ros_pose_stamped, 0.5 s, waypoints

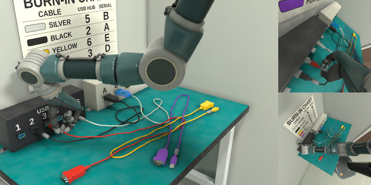R 454 -402 55, 18 11 -98, -68 -71 -20, 8, tips 14 34 124, 24 58 125, 6 58 125, -10 43 56, -22 42 51. Base. Camera 260 335 486, -5 -92 -40, -100 5 0
pose: {position: {x: 0.4540, y: -0.4018, z: 0.0555}, orientation: {x: -0.921, y: 0.374, z: -0.061, w: 0.085}}
gripper: {position: 0.0085}
thumb: {thumb_x: 0.0139, thumb_y: 0.0344, thumb_z: 0.1239}
index: {index_x: 0.0236, index_y: 0.0576, index_z: 0.1251}
middle: {middle_x: 0.0060, middle_y: 0.0583, middle_z: 0.1249}
ring: {ring_x: -0.0101, ring_y: 0.0434, ring_z: 0.0558}
little: {little_x: -0.0218, little_y: 0.0418, little_z: 0.0512}
base: {forward: 0.0000, left: 0.0000, turn_left: 0.000}

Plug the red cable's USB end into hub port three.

pose: {position: {x: 0.4603, y: -0.4063, z: 0.0573}, orientation: {x: -0.921, y: 0.375, z: -0.059, w: 0.090}}
gripper: {position: 0.0000}
thumb: {thumb_x: 0.0177, thumb_y: 0.0615, thumb_z: 0.1128}
index: {index_x: 0.0206, index_y: 0.0435, index_z: 0.1200}
middle: {middle_x: 0.0050, middle_y: 0.0443, middle_z: 0.1179}
ring: {ring_x: -0.0103, ring_y: 0.0437, ring_z: 0.0555}
little: {little_x: -0.0211, little_y: 0.0409, little_z: 0.0520}
base: {forward: 0.0002, left: -0.0001, turn_left: 0.000}
